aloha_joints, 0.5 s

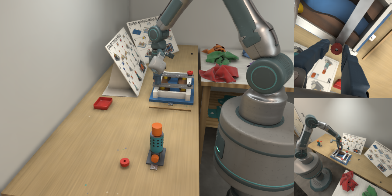R joints 35 31 111 0 38 -48, 449 -294 79, 0 -1 -100, -23 97 -1, 38. Torso joints 165. Base. Camera 355 831 598, 12 -87 -48, -99 -13 0
[0.612, 0.542, 1.929, -0.004, 0.661, -0.844, 0.43, 0.165, 0.000, 0.000, 0.000]

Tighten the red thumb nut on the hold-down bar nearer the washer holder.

[0.647, 0.541, 1.932, -0.003, 0.662, -2.016, 0.43, 0.165, 0.000, 0.000, 0.000]
